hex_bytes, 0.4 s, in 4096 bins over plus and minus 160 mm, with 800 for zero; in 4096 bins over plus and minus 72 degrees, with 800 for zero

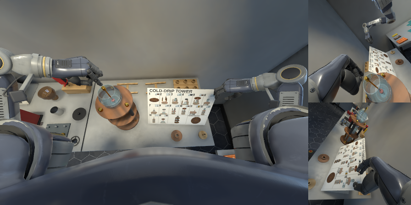R 352 516 260, -5 100 2, -95 -5 30, 33, tips 15 23 124, 24 70 125, 7 70 125, -10 40 66, -22 39 59. L -210 360 241, 33 94 10, -90 34 -28, 0, tips 21 -44 81, 18 -47 124, 6 -44 74, -10 -40 67, -22 -39 60. Base. Head -3 66. Camera 828, 0 91 41, 100 0 0

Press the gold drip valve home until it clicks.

7FD7FC802800800800A6F8008008008008008008008008008008008008008008007FE8058238067FB800FFF800800800800800800800800800800800800800800800800800800800800
